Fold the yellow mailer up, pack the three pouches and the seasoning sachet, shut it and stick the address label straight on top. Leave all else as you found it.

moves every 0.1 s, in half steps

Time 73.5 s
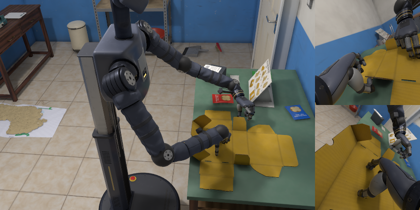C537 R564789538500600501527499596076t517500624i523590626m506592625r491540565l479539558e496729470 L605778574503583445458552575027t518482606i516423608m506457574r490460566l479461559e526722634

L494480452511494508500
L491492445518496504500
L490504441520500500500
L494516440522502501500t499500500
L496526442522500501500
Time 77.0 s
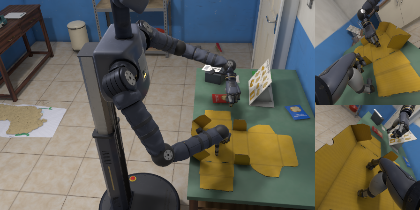C537 R564789538500600501527499596076t517499624i523590626m506591625r491540565l479539558e497729470 L585771602497598481499519598028t516483606i516423608m506457574r490460566l479461560e520709661

L434534550513534497500
L427542536515534495500
L422546529515534495500
L421548526513534497500
L419550526513532497500
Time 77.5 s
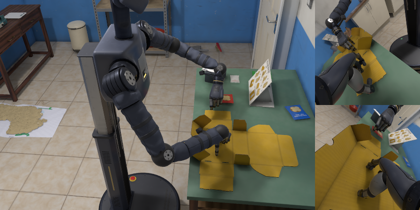C537 R564789538500600501527499596076t517499624i523590626m506591625r491540565l479539558e497729470 L564782612498600494531506595028t516483606i516423608m506457574r490460566l479461560e512708669

L427546526513530495500
L456530515509520498500
L487510503
hold
hold
hold
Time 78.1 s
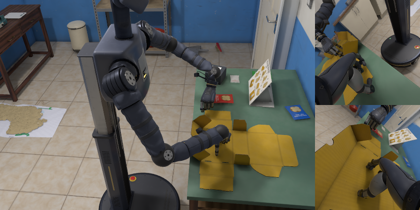C537 R564789538500600501527499596076t517499624i523590626m506591625r491540565l479539558e497729470 L556787615500600500542500591028t516483606i516423608m506457574r490460566l479461560e508708672

hold
hold
L504500501
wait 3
L502520500
L502538500
L500540498
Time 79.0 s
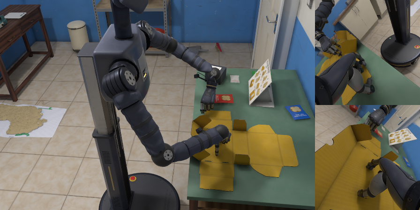C537 R564789538500600501527499596076t516499624i523590626m506591625r491540565l479539558e497729470 L555791615500600500542501591028t516483606i516423608m506457574r490460566l479461560e508710670

L503530496
L502516492
L500508490
L499508485t499500500
L499508484
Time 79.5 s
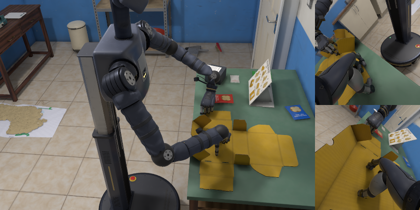C537 R564789538501600501527499596076t516499624i523590626m506591625r491540565l479539558e497729470 L555794613500600500542500591026t517482606i516425607m506457574r490460566l479461560e509712668

L500508488500500500500i499497500
Lt499500500i500497501
hold
hold
L501502494489500506500t498499500e505500497
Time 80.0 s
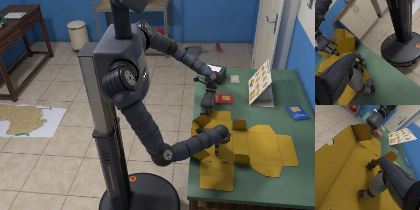C537 R564789538501600501527499596076t516499624i523590626m506591625r491540565l479539558e497729470 L555794612500600499541501591029t517484607i516423608m506457574r490460566l479461560e509712668

L501496494477500512500i499498501
L503492495472498515500i499500500
L503486495469494514500t498498499
L506482493469490512500t498497499i500501500
L506478493469486512500
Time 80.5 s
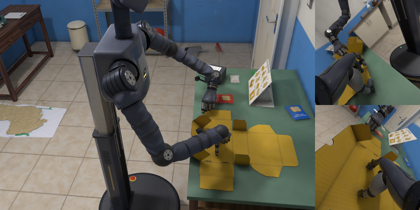C537 R564789538500600501527499596076t516499624i523590626m506591625r491540565l479539558e496729470 L555790612490596474534528590030t517484607i516423608m506457574r490460566l479461560e508713667

L506474491467484512500t498496498
L506470489467484512500
L505462485469482510500t498496498
L504454480472478508500
L504446472476476505500
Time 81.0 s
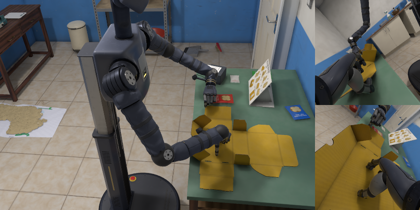C537 R564789538500600501527499596076t516499624i523590626m506591625r491540565l479539558e496729470 L556779609490584447515554583026t516481606i516423608m506457574r490460566l479461560e503715669

L503440464483478503500e465486530
L502438451489480502500e469480530
L500438441496480501500t499500500e473480529
L495444427502482500500t499501500e481482523
L492452419506486499500e495486513
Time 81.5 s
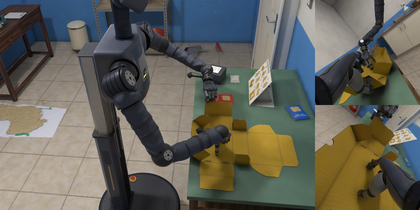C537 R564789538500600501527499596076t516499624i523590626m506591625r491540565l479539558e497729470 L555763594500582443500557582026t514481606i516423608m506457574r490460566l479461560e496710676

L496466409508492500500t500501501e515494497
L502480404512498500500t501502501
L504492405514500501500
L505504409516498501500t501501500
L503510429514498501500
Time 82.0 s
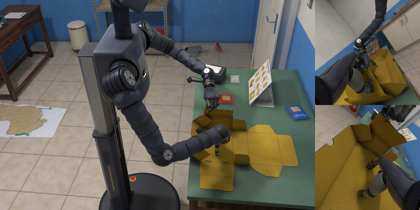C537 R564789538500600501527499596076t516499624i523590626m506591625r491540565l479539558e497729470 L555760569501589455498545589028t516483607i516423608m506457574r490460566l479461560e505711671

L500510459508500500500
L501502513500500500500
L504496560494500501500
L506500589492496500500m500500501e456476544
L506508597490492500500e450474543
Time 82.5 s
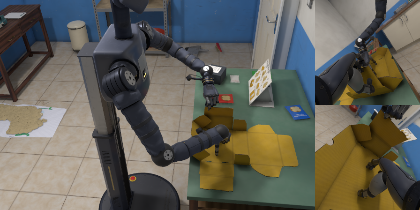C537 R564789538500600501527499596076t516499624i523590626m506592625r491540565l479539558e497729470 L555759580502588453496547588028t516483607i516423608m506457574r490460566l479461560e502709674

L510520598492490500500e450480535
L511528592494488501500e456486526
L514522581498482500500m501500500
L515506566500478500500
L515482546504478501500
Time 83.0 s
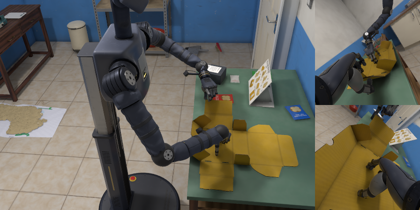C537 R564789538500600501527499596076t516499624i523590626m506591625r491540565l479539558e497729470 L558762601510587451482550585028t516483607i516423608m507456575r490460566l479461560e491704682

L514466530508478502500
L509474514m499500500
hold
hold
hold
L536506473510506502500t501495500i501505500e535524479
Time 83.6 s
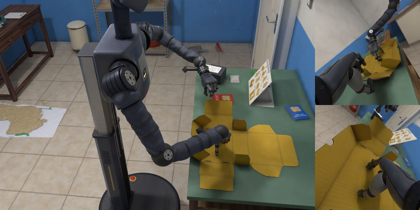C537 R564789538500600501527499596076t516499624i523590626m506591625r491540565l479539558e497729470 L559758604513588455476547585028t516483607i516423608m506457574r490460566l479461560e489697686

L568510447522514504500e576540457
L582508438526516503500t500498500i500501499
L580510439528516504500t500496499i501504498m500500499r500500499l500500499
L578510439528516504500t500499500i500501500m501500500r500500501l501500500
L578510439526516501500t500498499i501505499m500500499r500500499
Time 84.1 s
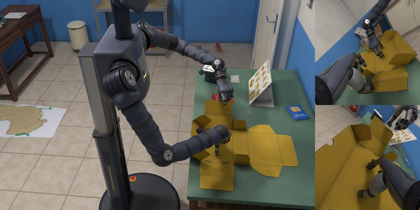C537 R564789538500600501527499596077t516499624i523590626m507591625r491540565l479539558e497729470 L578761589505597474488526596019t517477606i517429607m506457574r490460566l479461559e513706670

L578510439526518501500t500491498i501510497m500500497r500500497l500500498
L578512439526518503500t500501500i500499500m499500500r500500501l500500501
L573518442526516503500t500503501i499495502m500500501r500500501l500500501
L564528448524516501500m500500502r500500502
L544552464516510501500
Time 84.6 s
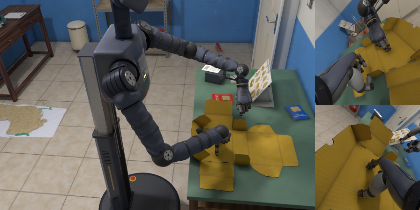C537 R564789538500600501527499596077t516499624i523590626m507591625r491540565l479539558e497729470 L597765574500600497503503600019t517477606i517429608m506457574r490460566l479461560e537705642

L524574483t501497500i501504500
L509568496t501495500i501505500
L504548501i501505500
L504538503i500504500
L502536498i500505500
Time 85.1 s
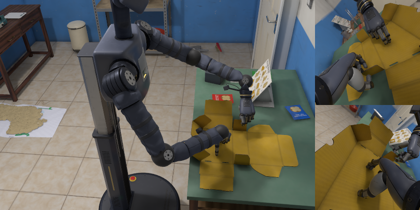C537 R564789538500600501527499596077t516499624i523590626m506592625r491540565l479539558e497729470 L600779572499600500505500600012t518473606i518434608m506457572r490460566l479461560e538709630

L501526496t500498500i500505500
L501522496t500497500i501505500
L501520494t500496500i501505500e501498494
L499518494t500496500i501505500
Lt500497500i500505500
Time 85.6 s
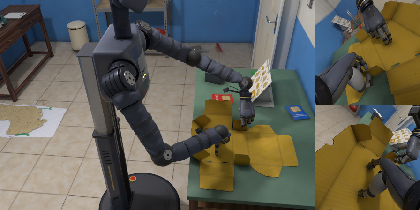C537 R564789538501600501528499596077t516500624i523591626m506592625r491540565l479539558e497729470 L600780569501600499505500600004t517468606i519442608m506457568r490460566l479461560e539709629

Lt500497500i500505500
Lt500497500i500505500
Lt500501499i500501499
Lt501497497i501503497m500499505r500500499l500500499
Lt501490495i502508494m500499503r500500497l500500497
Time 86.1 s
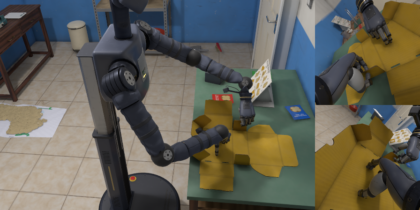C537 R564789538501600501528499596077t516500624i523591626m506592625r491540565l479539558e497729470 L600780569501600500505500600000t518466606i519447607m506457568r490460566l479461560e539709628

Lt502484492i503513491m500499500l501500497
Lt502485492m500499498r500500497
Lt502483491i502513492m500500498r500500497l501499497
Lm500500497r500500497
Lr500500497l500500498
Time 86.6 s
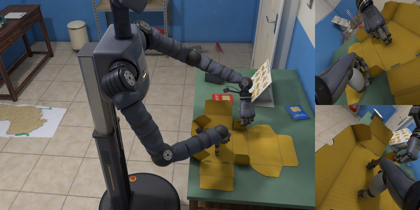C537 R564789538501600501528499596077t516500624i523591626m506592625r491540565l479539558e497729470 L600780569500600500505500600000t518464605i520450605m506456565r490460561l479460555e539709628

L497514504500500500500r500500497l500500498
L484506507501500494500
L471496510500498492500
L459492510500500492500m500500499r499499498l500499498
L453494511500500490500
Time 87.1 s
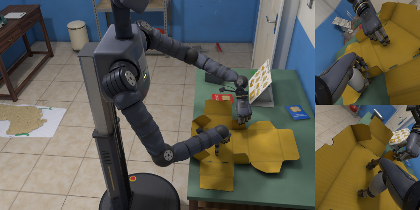C537 R564789538500600501527499596077t516500624i524591626m507592624r491540565l479539558e497729470 L596778570507600500505500600000t516463606i520449607m506455563r490460558l479460552e535710638

L453498509500500490500i503515489r500499499
L452504506500500492500
L452510506500500492500r500498499l500499500
L449516508500502492500
L449522510500502492500
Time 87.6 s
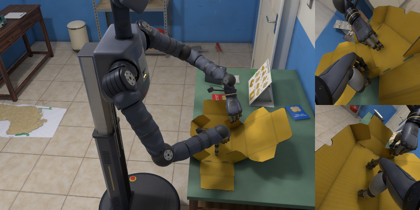C537 R564789539500600501527499596077t516500624i525591626m507592624r491540565l479539558e497729470 L585776572519598499504500600000t515463606i519449608m507455561r490458556l478458551e527711651

L451528510499500494500
L455532509499500494500
L460536506499500494500
L464540507501500494500
L470538506501500496500
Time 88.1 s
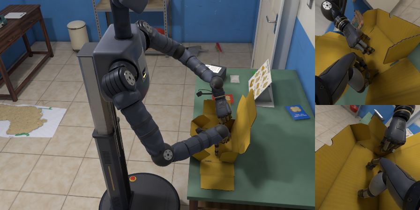C537 R564789538500600501527499596077t516500624i524591626m507592625r491540565l479539558e497729470 L575781573528596498504500600000t516463606i519449607m507455560r490458556l478458551e519713658

L482528507
L493518505
hold
hold
R501494494
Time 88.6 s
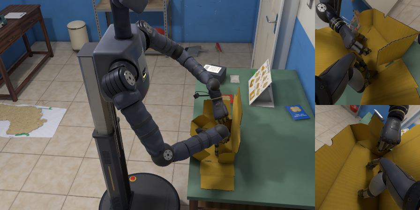C537 R564789538500600501527499596077t516500624i524591626m507592625r491540565l479539558e497729470 L573783573529596498504500600000t516464606i519450607m507454560r490458556l478458551e518714659

R501466494t499501501i499502500m500501501l500500501
R500426498500502500500t500491500i500509500m500509501r500500501 Lt505484490
R495404495500504500500t500486498i500513499m500514500
R486400487t500489498i500508499
R480410479504500501500i500504499
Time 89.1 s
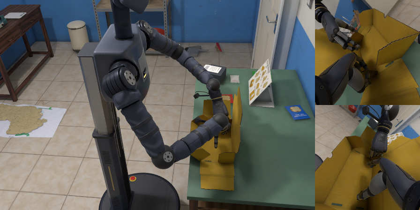C537 R562769536500600500529500596096t515490623i524604625m507605625r491540566l479539559e497725463 L573783573529596498504500600000t516464606i520450607m507454560r490458556l478458551e518714659

R477440473515494499500
R472470466526488495500
R468488457532486494500
R465496454534486495500
R463500451534484495500
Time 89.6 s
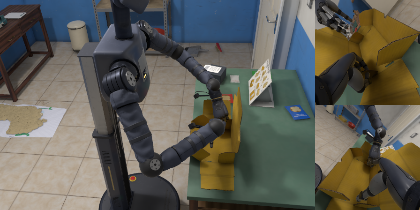C537 R553760527504597523519477595096t515488623i524605624m507606625r491540566l479539559e485723450 L573783573529596498504500600000t516464606i520450607m507454560r490458556l478458551e518714659

R467502454532486494500
R481502472519492496500
hold
R502502500
Lt506484491i504514487
